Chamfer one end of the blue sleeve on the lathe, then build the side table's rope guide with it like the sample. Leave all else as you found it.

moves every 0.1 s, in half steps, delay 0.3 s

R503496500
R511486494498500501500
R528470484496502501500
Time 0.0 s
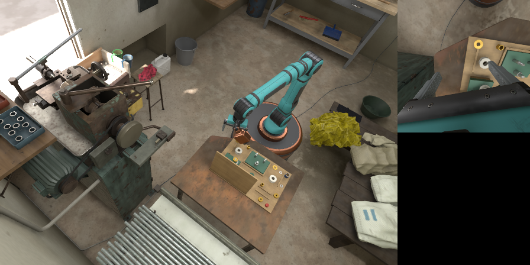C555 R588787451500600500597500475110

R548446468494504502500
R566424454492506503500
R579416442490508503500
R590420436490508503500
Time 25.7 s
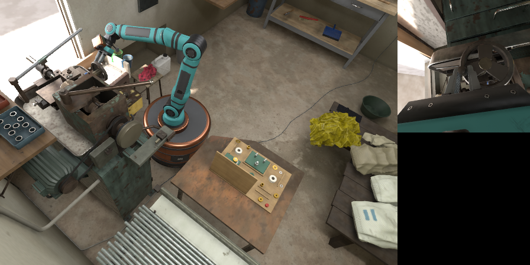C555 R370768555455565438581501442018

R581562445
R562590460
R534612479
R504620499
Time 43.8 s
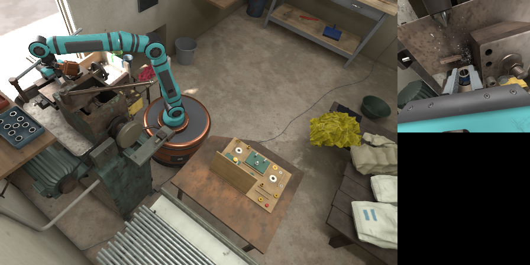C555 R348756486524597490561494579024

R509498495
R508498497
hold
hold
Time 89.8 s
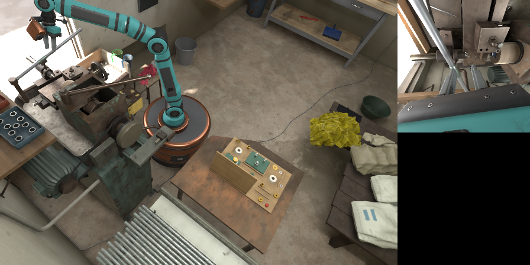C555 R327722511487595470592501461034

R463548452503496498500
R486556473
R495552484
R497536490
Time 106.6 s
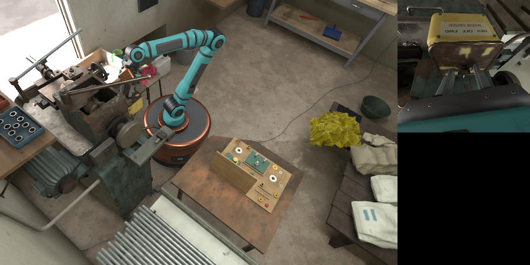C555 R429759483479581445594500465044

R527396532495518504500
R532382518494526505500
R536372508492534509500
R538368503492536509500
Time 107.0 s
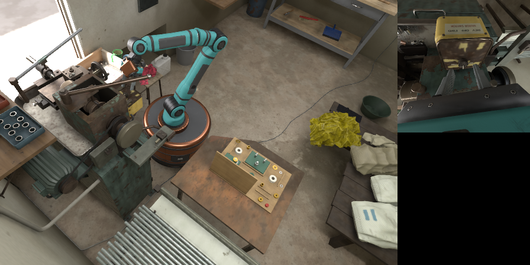C555 R432748488477580445592500462044

R536372500490536507500
R532382498490532507500
R529396495490530507500
R530418487492526506500
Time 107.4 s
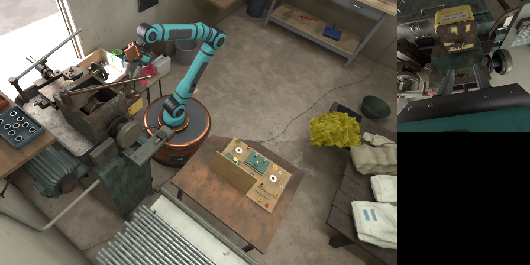C555 R439723490461576449581502441044

R530438477494524505500
R528452471494520505500
R528458468494520505500
R532466463494520505500
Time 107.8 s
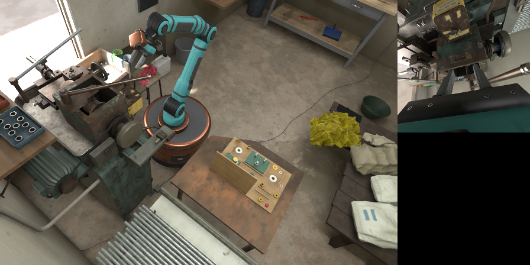C555 R444708489450572452571502429044

R535476453495520504500
R536484445495518504500
R536488442495518504500
R542490430495522506500
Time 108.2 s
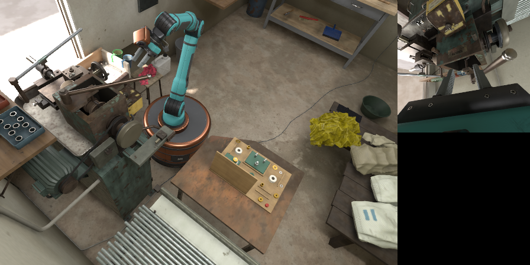C555 R450701482441569458560502420044

R544492416495526506500
R522508420495522504500
R492528441497512502500
R469538466
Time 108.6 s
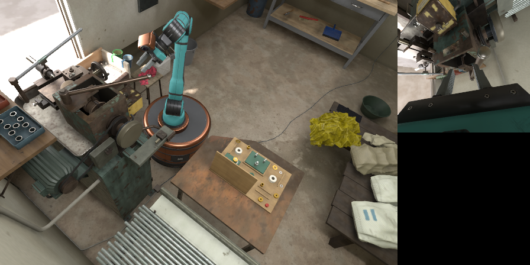C555 R456699472435566463550501414044

R461538479
R470526488500500500500
R485512494
hold
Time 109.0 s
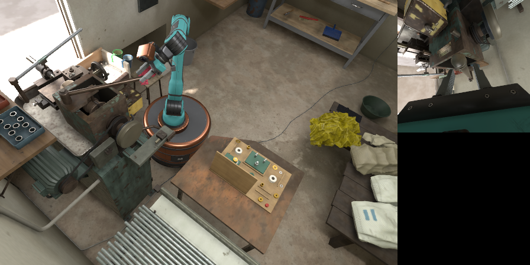C555 R453705461431564467543500410044

hold
hold
hold
hold
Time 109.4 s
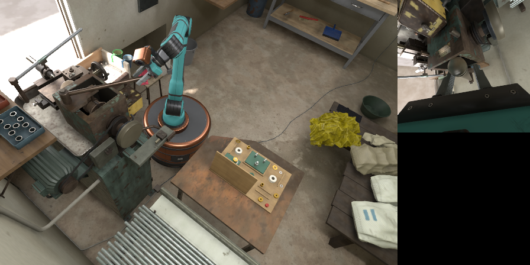C555 R451707460431564467543500410044

hold
R502498503
hold
hold
hold
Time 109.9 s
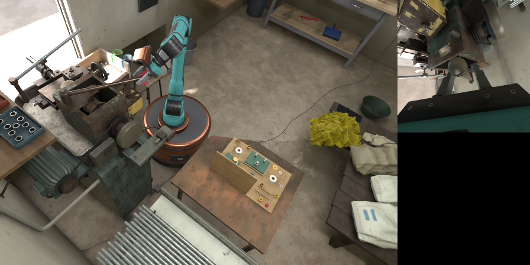C555 R451707460431564467543500410044

R503498500500500500460
R501498502500500500460
R501498502500500500471
hold
R501498502
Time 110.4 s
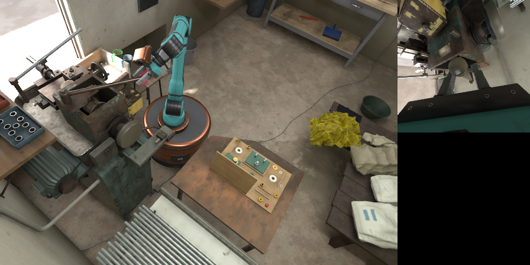C555 R451707460431564467543500410029

R504498495500504500500
R509498485500506500500
R512498476500510500500
R514498469498514501500
R516500465498514501500
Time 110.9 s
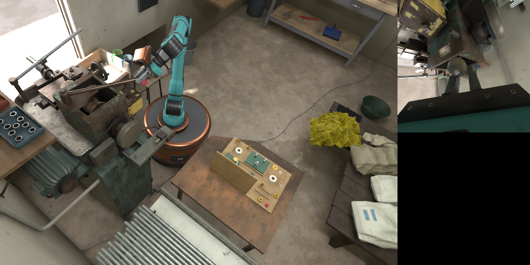C555 R452707459431564467543500410019

R516500468498514501500
R511500479
hold
hold
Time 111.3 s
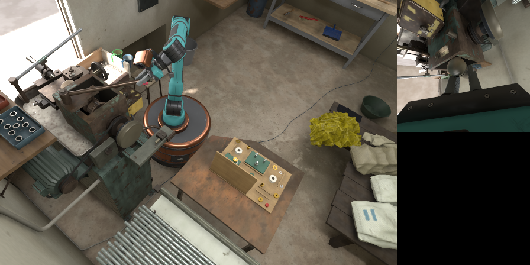C555 R454707455429564472537500407020

hold
R501500502499500498512
hold
R501496502
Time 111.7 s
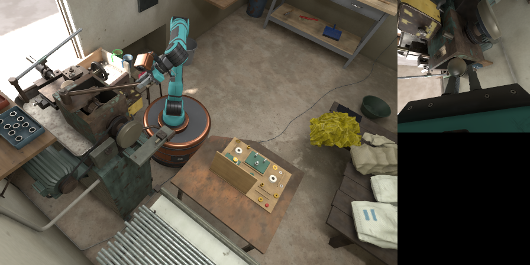C555 R455707452427564474534500406020

R505478504500500500500
R509454505
R502438516502494499500
R490434530505486496500
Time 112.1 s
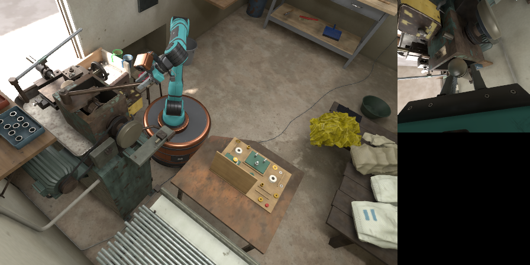C555 R455707452428564474534500406032

R469454544508476497500
R450480553509468495500
R442502555511464494500
R442506555510466493500
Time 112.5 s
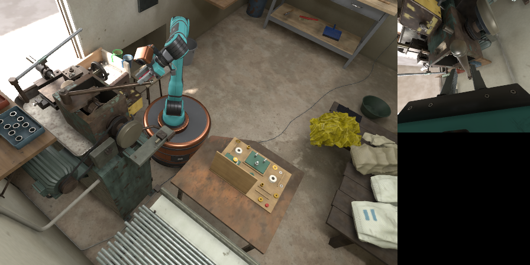C555 R455698454429565473537501407032

R446508552508468494500
R449508549508470494500
R450508546509470495500
R451508545509472495500
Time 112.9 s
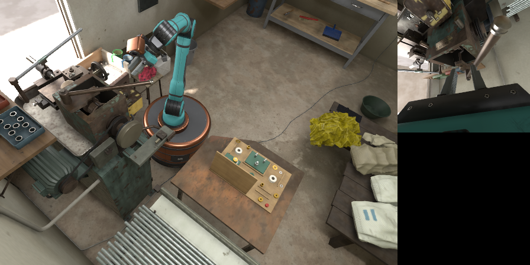C555 R445696464439570464555505417032

R450508543509472495500
R450508543508472494500
R449508545508472494500
R449508545509472495500
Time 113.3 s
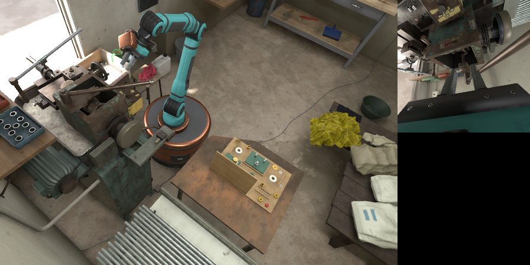C555 R435698473450575456571507430032

R448510547509470495500
R447510549509468495500
R442510552511468494500
R436512557512464493500
